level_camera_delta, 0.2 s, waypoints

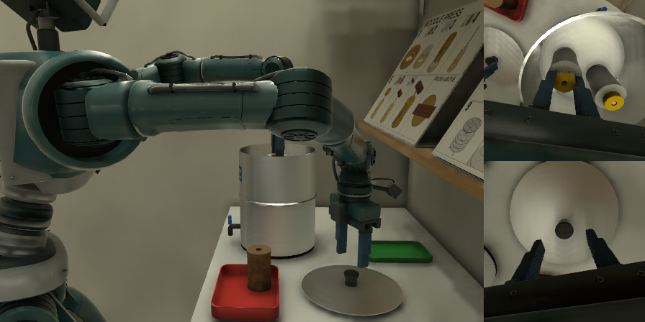R 221 364 792, 0 100 0, 36 0 -93, 62. L 86 191 1003, 0 100 0, -16 0 99, 28. Base. Camera 448, 0 20 98, 100 2 0

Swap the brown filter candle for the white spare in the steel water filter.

R500500500 L499500501501560501488 B500500500
